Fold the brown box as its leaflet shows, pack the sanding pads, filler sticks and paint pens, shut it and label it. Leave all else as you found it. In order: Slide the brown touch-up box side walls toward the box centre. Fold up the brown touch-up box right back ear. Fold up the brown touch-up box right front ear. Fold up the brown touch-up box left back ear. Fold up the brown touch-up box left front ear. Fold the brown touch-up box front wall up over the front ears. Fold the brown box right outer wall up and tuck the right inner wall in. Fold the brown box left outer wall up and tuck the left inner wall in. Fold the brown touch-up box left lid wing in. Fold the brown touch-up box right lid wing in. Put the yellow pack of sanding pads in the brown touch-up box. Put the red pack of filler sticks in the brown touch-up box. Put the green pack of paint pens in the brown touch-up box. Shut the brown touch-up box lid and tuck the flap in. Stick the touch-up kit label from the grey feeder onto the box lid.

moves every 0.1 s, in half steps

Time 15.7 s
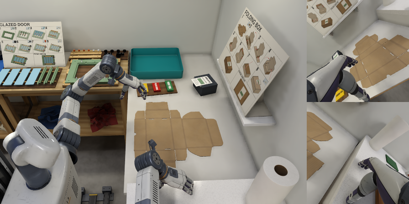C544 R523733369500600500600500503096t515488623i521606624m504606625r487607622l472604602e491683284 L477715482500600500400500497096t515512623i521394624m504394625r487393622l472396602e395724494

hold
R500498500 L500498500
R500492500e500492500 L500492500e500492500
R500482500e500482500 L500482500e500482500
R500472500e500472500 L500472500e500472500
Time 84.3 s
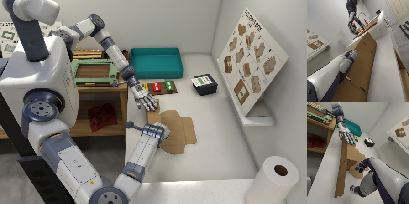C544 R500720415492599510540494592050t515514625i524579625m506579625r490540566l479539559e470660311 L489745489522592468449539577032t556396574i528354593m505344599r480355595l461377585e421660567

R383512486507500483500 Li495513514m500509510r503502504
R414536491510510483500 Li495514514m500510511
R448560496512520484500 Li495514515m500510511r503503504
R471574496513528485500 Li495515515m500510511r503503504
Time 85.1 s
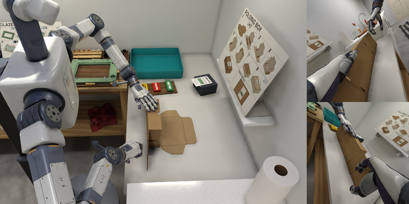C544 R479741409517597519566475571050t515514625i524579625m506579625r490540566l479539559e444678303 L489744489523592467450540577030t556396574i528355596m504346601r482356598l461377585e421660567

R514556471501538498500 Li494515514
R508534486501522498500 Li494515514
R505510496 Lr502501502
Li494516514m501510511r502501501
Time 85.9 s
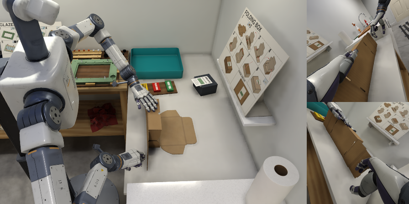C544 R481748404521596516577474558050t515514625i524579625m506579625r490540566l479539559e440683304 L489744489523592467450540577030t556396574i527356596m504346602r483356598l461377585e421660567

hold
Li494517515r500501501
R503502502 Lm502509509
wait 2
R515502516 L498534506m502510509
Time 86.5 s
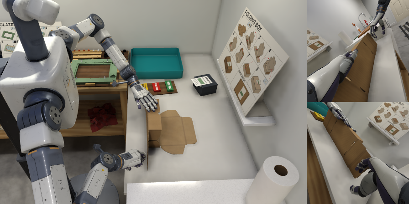C544 R481748405521596516577474558050t515514625i524579625m506579625r490540566l479539559e440683304 L489744489523592467450540577030t556396574i527356596m504346602r483355598l461377585e421660567

R532502534 L498538506i494517515
R552502534502498507500 L498542506
R564502518508496513500 L498544506i494518516m502511510r500501501
R572500506511494516500
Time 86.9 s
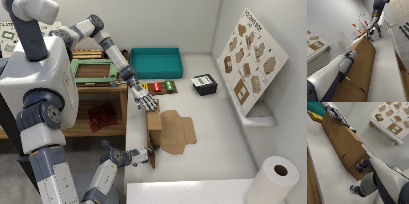C544 R488748410518597518577475559050t515514625i524579625m506579625r490540566l479539559e446685308 L489745488523591466450541576031t556396574i527355595m504346600r483354596l461377585e421661567

R574500500511494518500m500501500 Li495520518
R571500508513496520500 Lm503510510
R569500518512498521500 Li496521519m504510511r500503503
R563502532512496521500e566478529 Lr500503504
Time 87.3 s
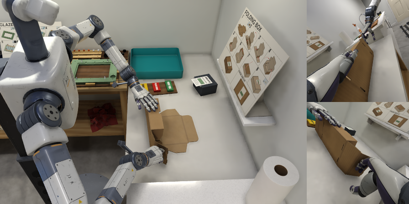C544 R503748411503596528578480559050t515514625i524579625m506578625r490540566l479539559e456681310 L490745488524591466450542576031t556396574i526354594m503345599r482354595l461377585e421662567

R561500538511496523500m500502500 L495540506i496522519m505511512r501504504
R558502543512496524500i500503500 Li495523520m505513513r500504505l499501501
R554502548512496524500i500504500 Lm504513514r500505506
R546502552511494526500i500505500m500499500 Li496524520m505513514
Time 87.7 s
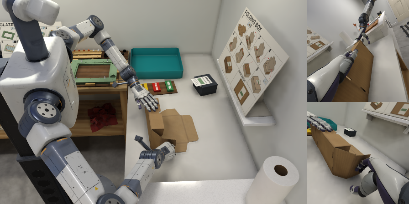C544 R513748420487592536579487560049t515514625i523575625m506580625r490540566l479539559e470675318 L490745489524591466450542576031t556396574i526355594m503345600r482354596l460377585e420662567

R533498559508492526500i501506500 Lm505514514
R526498556506492522500i501508501 Li496524520m506514514r501504505
R523500549506494519500i502508501e550470557 Li496524520m506514514
R522502544504496518500i502508501 Li495524520m505514514r500504504
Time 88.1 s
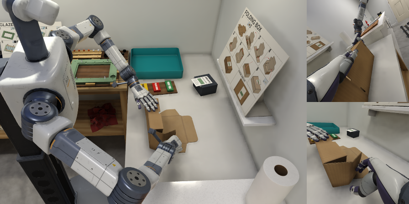C544 R519747430471587540577496563050t515514625i523578625m506579625r490540566l479539559e485665331 L490745489524591465450542576030t556396574i527356595m504346601r483355597l460377585e420662567

R512504534504496515500i502507500 Li495525520r499503503
R506504519 Lm504514513
Lr499504504
Ri501501500 Li494525520
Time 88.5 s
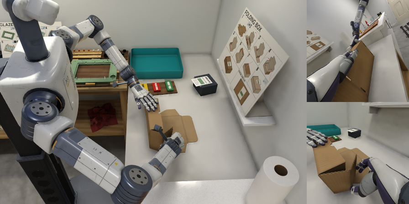C544 R520747434465584541576500565052t515514625i524583625m506579625r490540566l479539559e486669334 L490745489525590465450543576029t556396574i527356596m505346602r483355598l460377585e420662567

Ri501500500 Lm504514513
R507506510500494503500i501499500
R516506522504486505500
R512506534510482510500i501499500 Lr499503503
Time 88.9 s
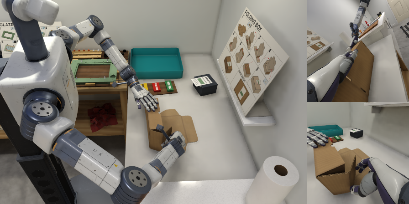C544 R521747436462583541573500568052t515514625i524581625m506579625r490540566l479539559e485673335 L490745489525590465450543576029t556396574i527356596m505347602r483356598l460377585e420662567

R500506540514482515500i501499500
R486506539513480517500
R475506537512476514500t502503500i500499500 Lr498503503
R470508530509474512500t505503500
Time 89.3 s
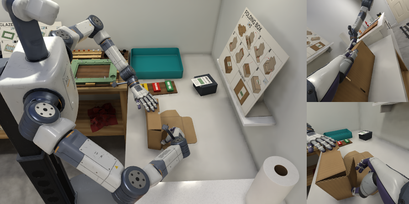C544 R519747442448575541562500578053t510512624i525581625m506579625r490540566l479539559e484683342 L489745488525590465451543576029t556396574i528356596m505347602r483356598l460377585e420662567

R465508524507470510500t507503500i500498500
R470506517504476508500 Li492524519
R480506510504488505500t509502501i500495500e504504511 Lm501513512r499503503
R491506506i499494500e503498502 Lm500513513
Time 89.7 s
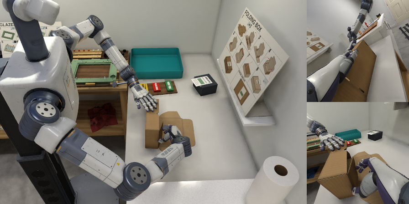C544 R514747445439571535549499587052t510515624i524584626m506579625r490540566l479539559e484686348 L489745488525590464452543576029t556396574i529357596m507347602r482356598l460377585e420662567

Rt511501501i499492500 Li490523519m499513513
R494506505499500502500 Lm499513512
Rt512501500i500490499 Li490523519m498513512
R489506504499496502500t513502500 Li490523519
R480506503499486502500i500489499 Lm498513512r500503504
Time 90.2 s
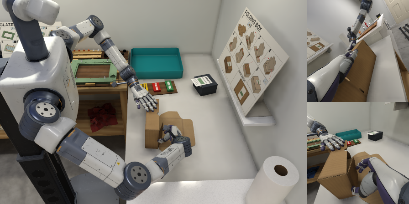C544 R513747445439571535548499588053t512514624i524583626m506579625r490540566l479539559e485685348 L489745488525590464452543576029t556396574i528356597m506347602r481356598l460377585e420662567

R476506502498478503500t513503500i499488499 Li490523519m498513512
R473504503498476503500i499487499 Lr501502503
R474504501499476502500i499486499 Lm497513512
R474504498499476502500i499485498 Lr502502502
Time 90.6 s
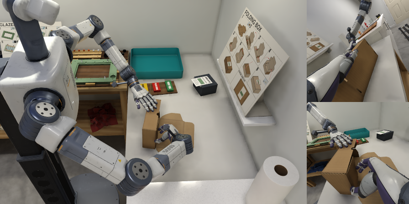C544 R509747444434571524534499594054t515512624i524584626m506579625r490540566l479539559e486686352 L489745489524590464453543577029t556396574i527356596m506347602r481355598l460377585e420662567

R476504499497478500500t511505500 Lr502501502
R476504499496482502500i499483498
R480504500498486503500t509507500i499483498 Lm497513513r501502502
R483506500499486502500t507508500i499482498 Lr501504504
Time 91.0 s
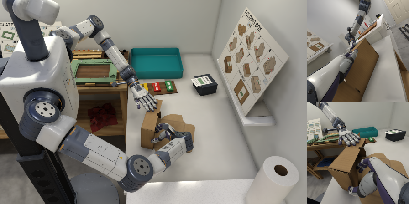C544 R504747444431571515521499598055t522511624i524583625m506579625r490540566l479539559e487686355 L489745489524590464452543577030t556396574i525356596m505346601r482355597l460377585e420662567

R488506496497486500500t502508500i499482498 Li493524519m497514513
R491504496497486500500t500508500 Lr501503503
R494506495497490500500t499507500i498482497 Li494524519
Rt497506500
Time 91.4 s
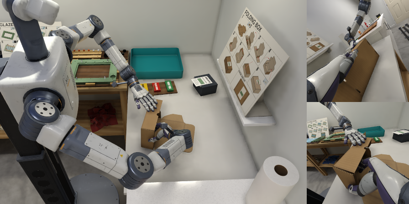C544 R501747444430571509512499599050t522515625i524580626m506579625r490540566l479539559e487686357 L489745488524590464452543576029t556396574i525356597m504347602r482356598l460377585e420662567

Rt496506500i498483497 Li495524519
Rt495505499 L501544506
Rt495505499i498483497 Li496524519r502502502
Rt495505499
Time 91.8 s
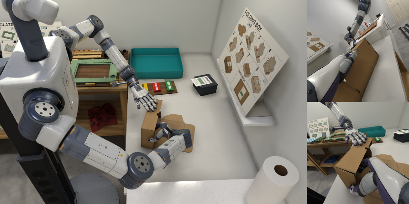C544 R501747444430571509512499599049t519515625i524579625m506579625r490540566l479539559e487686357 L489745488524590464452543576029t556396574i525356597m504347602r482356598l460377585e420662567

Rt495505499
Rt495505499
Rt495504500 Li497524518
Rt495504500
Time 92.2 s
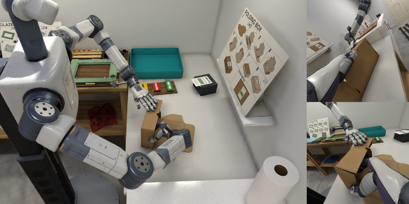C544 R501747444430571509512499599050t516515624i523579625m506579625r490540566l479539559e487686357 L489745488524590464452543576029t556396574i525357596m505347602r483356598l460377585e420662567

Rt495504500i499484497
R506508492498502499500 Li497524519m497513513
R499506492498506499500t496505499 Li497523519r500502503
R497506490498510499500
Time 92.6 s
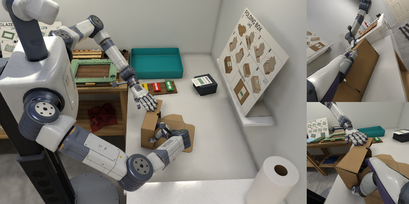C544 R500747444430571511514499599048t512516624i524577625m506579625r490540566l479539559e487686355 L489745488524590464452543576030t556396574i526356596m505346601r483355597l460377585e420662567

R496506489499510502500 Li497525520r500502503
R494506491499510502500t501503500i499486498
R493506492497512500500t502501500i499490498
R490506493497512500500t503497500i500496499e494494471 Li497525520m496513513r500503503
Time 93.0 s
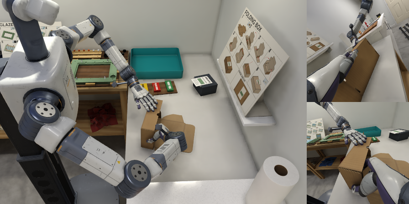C544 R497747443431571516522500597041t512518624i523569624m506579625r490540566l479539559e485686350 L489745488524590464452543576030t556396574i526356596m505346601r483355597l460377585e420662567

R490506493499510502500i500499500e493494472 Li497524520r500504503
R494506495500506500500t502497501i500501501 Lm496514513r499503503
Ri501503501 Lr499502502
Rt501499500i501505501 Li498523520
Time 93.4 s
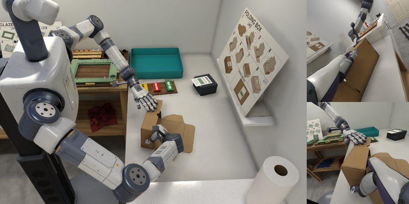C544 R496747443432571519526499597045t515515625i523571625m506579625r490540566l479539559e484686346 L489745488524590464452543576029t556396574i526356596m505346602r483355597l460377585e420662567

Ri501505501 Lm495514513
Ri501505500
Ri501504500
Lr499503503
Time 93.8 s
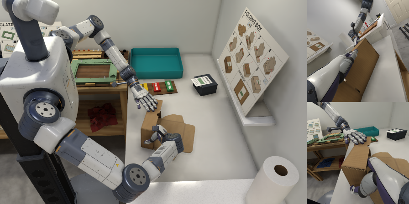C544 R496747443432571519526499597049t515515624i524578625m506579625r490540566l479539559e484686346 L489745488524590464452543576030t556396574i526356596m505346601r482355597l460377585e420662567

Ri500502500 Li498524519m495515513
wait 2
Li499523519r500503503
Lm495515513
Lm495515514r500503504
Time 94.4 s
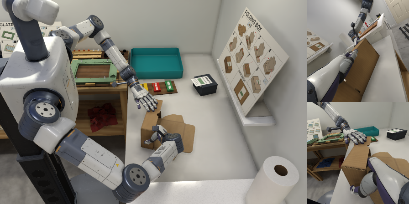C544 R496747443432571519526499597050t515515624i524580625m506579625r490540566l479539559e484686346 L489745488524590464452543576029t556396574i526356597m504347602r482356597l460377585e420662567

Ri500499500
Lr500503503
Li499524519r500503503
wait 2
Ri500498501 Lr499502503
hold
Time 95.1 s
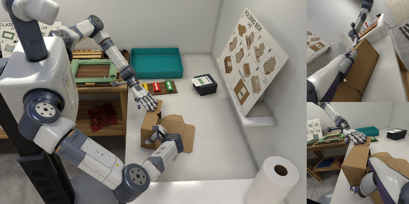C544 R496747443432571519526499597050t515515624i524580625m506579625r490540566l479539559e484686346 L489745488524590464452543576029t556396574i526357597m505347602r482355598l460377585e420662567

R506504502i500498500
R506506502
Lr500503503
Lm495514513
R504504501
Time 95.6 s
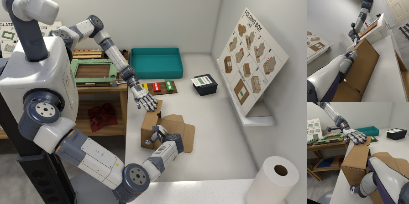C544 R496747443432571519526499597050t515515624i524579626m506579625r490540566l479539559e484686347 L489745488524590464452543576029t556396574i526357597m504347602r482355598l460377585e420662567

Lr499502501
hold
hold
Li500523519r500503503
hold
Lr500503504
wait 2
Lr500502502
Ri500498500
Li499524520m494515514
Lr500502503
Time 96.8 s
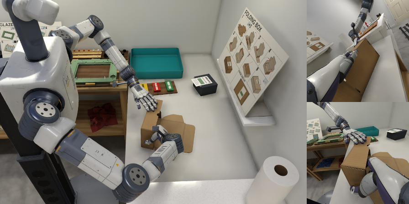C544 R496747443432571519526499597050t515515624i524580626m506579625r490540566l479539559e484686346 L489745488524590464452543576029t556396574i527356596m505346602r482355597l460377585e420662567

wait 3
Lr499501501
Ri499497499 Lr499502502
hold
hold
Ri500498500 Lr500502502
Li499525519
hold
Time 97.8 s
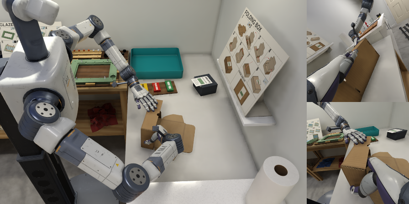C544 R496747443432571519526499597050t515515624i523579625m506579625r490540566l479539559e484686346 L489745488524590464452543576029t556396574i527356597m505347602r482355597l460377585e420662567

hold
Li499524519
hold
Li499525519
hold
Ri500498501 Li499525520
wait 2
Li499524520
hold
Ri500498499
Lm493515513r500501502
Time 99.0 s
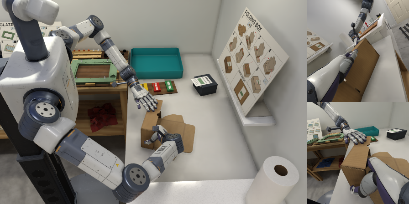C544 R496747443432571519526499597050t515515624i524579626m506579625r490540566l479539559e484686346 L489745488524590464452543576029t556396574i527356597m505347602r482355597l460377585e420662567

hold
Lr500501501
hold
Lr500502502
Lr500501500
Li499524519m494515513
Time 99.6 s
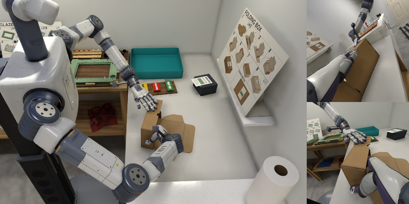C544 R496747443432571519526499597050t515515624i524579625m506579625r490540566l479539559e484686346 L489745488525590464452543576029t556396574i527357597m504347602r482356599l460377585e420662567

hold
Lr500500499
Lm495514513r500500499
Lr500500498
Lr500500498
Li499523518r500500498
Lr500499497
Lm495514512r500498495
Lr500497494
Lm495514513r499497494
Ri500498501 Lr500500501
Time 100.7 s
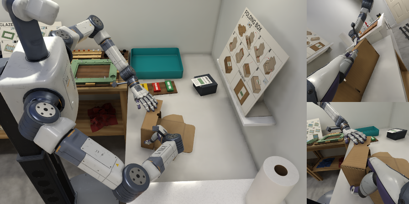C544 R496747443432571519526499597050t515515624i524579625m506579625r490540566l479539559e484686346 L489745488524590464452543576029t556396574i527356596m504346601r482353593l460377585e420662567

Lr500501503
Lr500503504
Lr500502503
Ri500498499
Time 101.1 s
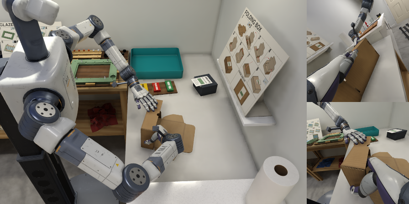C544 R496747443432571519526499597050t515515624i524579626m506579625r490540566l479539559e484686346 L489745488524590464451543576030t556396574i527356596m504346601r482354596l460377585e420662567

Lm496515514
Lr500501500
Li499525520r500500499
R504504501499502502500 Lr500501501
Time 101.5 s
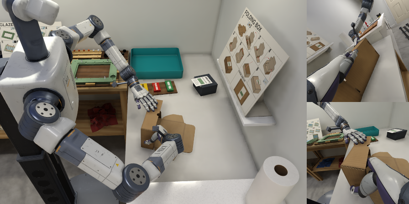C544 R496747443432571519526499597050t515515624i524579625m506579625r490540566l479539559e484686346 L489745488524590464451543576030t556396574i527356596m504346601r482354596l460377585e420662567

R507502498499516502500
R509502494500528500500
R512504491500536500500
R512504491500538500500
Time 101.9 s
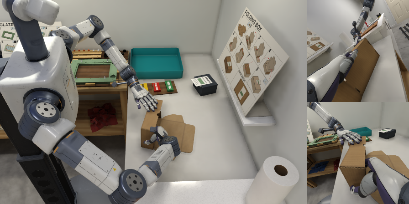C544 R497747442436571530542500591050t515515624i524579625m506579625r490540566l479539559e481686340 L489745488524590464451543576030t556396574i527356596m504346601r482355597l460377585e420662567

R512504491500536500500
R510502493500534500500e489484464 Lm495516515
R506502495499522502500i500499500
R506502499 Li498526520r500501502
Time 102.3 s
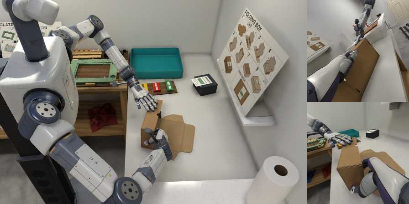C544 R498747441445571543561500579050t515515624i524579625m506579625r490540566l479539559e478683333 L489745488524590464451543576029t556396574i527356596m504346602r482355597l460377585e420662567

hold
Lr500501501
Li498525520r501504504
Lr501505505
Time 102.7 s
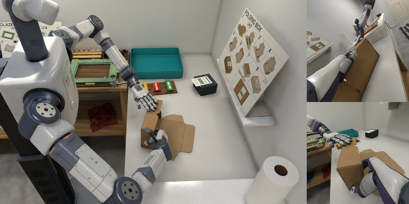C544 R498747441445571543562500579050t515515624i524579625m506579625r490540566l479539559e478683333 L489744488525590464452543576029t556396574i527357597m504347603r482356599l460377585e420662567

Lr500500499
Li498524519m495514513r500500498
Lm495514512r500499498
Li498523519r500500498
R505504504502494501500t500505500i500499500m500495500 Lr500500498
R507504508502484501500i499500500 Lr501500498
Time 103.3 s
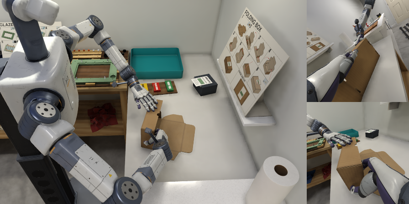C544 R498747441444571543561500579050t515515624i524579625m506579625r490540566l479539559e478683333 L489744488525590464452543576029t556396574i527357597m504347602r482356599l460377585e420662567

R510502510500476500500t500505500i499500500m500495500 Lr501500497
R509502512500474500500t500504500i501500500m500495500 Li498523519m495514512r500499496
R507502510500476500500t500503500i501500500m500495500 Li498523519r500501498
R501504508499480502500t500503500 Li498523519r500499498
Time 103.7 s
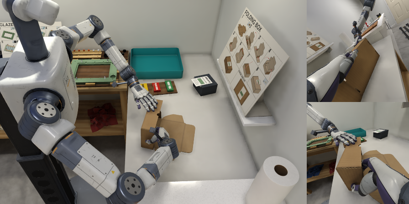C544 R499748442437571533546499589039t515521624i524580625m506571625r490540566l479539559e480686339 L489745488524590464451543576029t556396574i527356596m504347601r483355595l460377585e420662567

R498502509499484502500t499500500m500499500 Lm495515514r500499500
R496504509500486500500t500505499i500496500m500497499l500500499
R496504509500486500500t500506499r500500499 Li498523519r500500502
R497504508500484500500t501508499i499495500m500495499r500500497l500501498 Lr500502503
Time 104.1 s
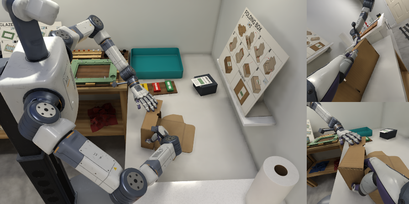C544 R497747443434571526536500593035t514523624i524577625m506569625r490540565l479539559e482686343 L489745488524590464452543576030t556396574i527356596m504346601r483354595l460377585e420662567

R497502508499488502500t502509499i500496500m500495499l500501498 Lm496515514r500501502
Rt502511498i500496499m500495499l500501498
Rt503512498i500496500m500495499r500501498 Li498523518
Rt503514497i500496499m500495498l500500498
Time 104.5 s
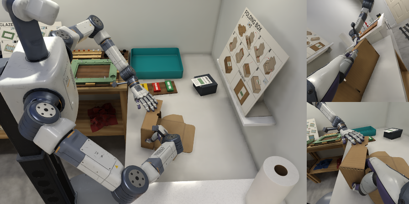C544 R497747443433571522531500595030t513525624i524573625m506566625r490541562l478540556e483686345 L489745488524590464452543576029t556396574i527356596m504346602r483354597l460377585e420662567

Rt503515497m500494499r499501498 Lr500501501
Rt504516496i500496499m500494498r499501498l500500498
Rt504516496m500494498r500501497l501501498
Rt504513497i500499500m500495498l501501498 Li498523519
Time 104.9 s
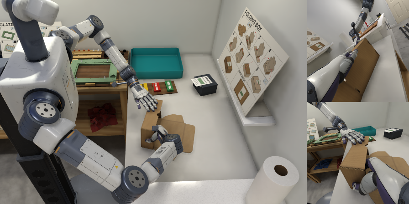C544 R496747443433571521531500595026t513526624i524570624m506564625r490542560l478540554e483686345 L489745488524590464451543576029t556396574i527356596m504346601r483355597l460377585e420662567

Rt504509498i500501500m500497499r500501497l501501498 Lm496515515r499501502
Rt504512498
R502504507500500500500t505521494i499495499m500492497r499500500
Rt505523493i499492499r500499501l500499501 Lm496516515r500504504
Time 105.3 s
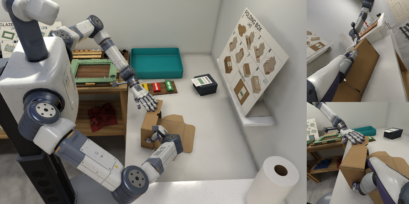C544 R497748443433571521530500595026t514526624i523570624m506564625r490543557l479541552e483686345 L489745488524590465451543576030t556396574i527356596m504346602r482354597l460377585e420662567

R501504506502498501500t505524493i499492499m499491497 Li499524520m496517515r500505504
R502502507502498501500t505524492m499491497r500500501 Lr500503503
R502502507500498500500t505523492i500496499 Lm496516514r500501500
Rt505523492i500496499 Lm496514513
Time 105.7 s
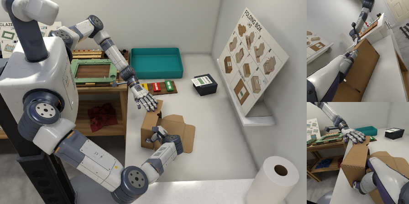C544 R496748442432571520529500596016t514531623i523564624m506560624r490542559l478540553e483686345 L489744488525590465451543576029t556396574i526357597m504347603r482356598l460377585e420662567

R504502508500500500500t505526491i500494499m500490496
R504502508502498501500t505526491m500489496 Li499523519r501502502
Rt505527489i499494498 Lm497515513
R503502510499500502500t505528489i499493498m499488495r500500499
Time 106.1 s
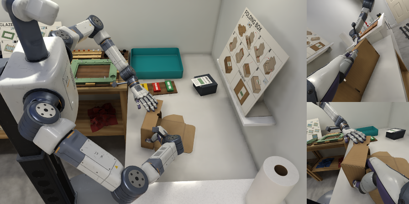C544 R496748441432571519527499596014t515532623i523563624m506559624r490542559l479540553e483687345 L489745488524590464451543576029t556396574i527356597m504346602r482356597l460377585e420662567

Rt505529488m499487494 Lr500501502
Rt505530487i499492498l500501499
R504502508500504500500t506531486i499492497
R505502506502516501500t506532485m499486493e496494482 Lr500501501
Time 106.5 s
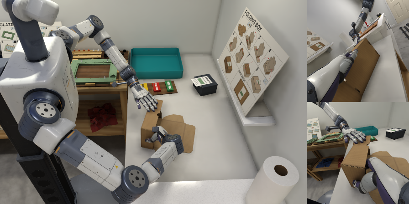C544 R496748441432571519528500596013t514533623i523562624m506559624r490542558l478541552e483686345 L489745488524590464451543576029t556396574i527356596m504347602r482355597l460377585e420662567

R508502503502528501500
R510502500500536500500t506533484i499491496m499485492r500501499
R513502500500538500500t507534484m498484492 Li499524519
R516502499500540500500t507534484m498482491l500500499 Lr500501502
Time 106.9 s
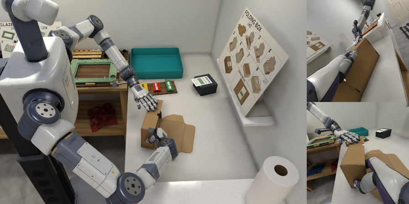C544 R496748441438571533547500588011t513534623i523561623m507560625r490543557l478541552e480685337 L489745488524590465451543576029t556396574i527356596m504347602r482355597l460377585e420662567

R517502497500538500500t508534483i498491497m498481490r500500499
R517502500500526500500t509535482m499480489
hold
Lr501502502
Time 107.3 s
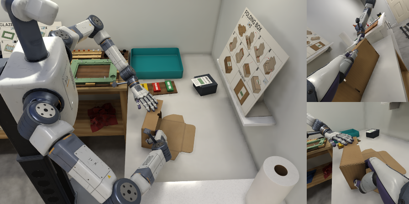C544 R497748440444571543561500579009t514536622i522558623m511560625r490543557l478541551e477684332 L489745488524590465451543576029t556396574i526356596m504347602r482355597l460377585e421662567

R514500505m494479487 Li499524520
R512500507500502500500t505526488i499495498m494482490 Lm497514514r501501501
R516500509500492500500t502509497i500498499m498494497
R519500511500482500500t501499500i500501500m503500500 Li500525520
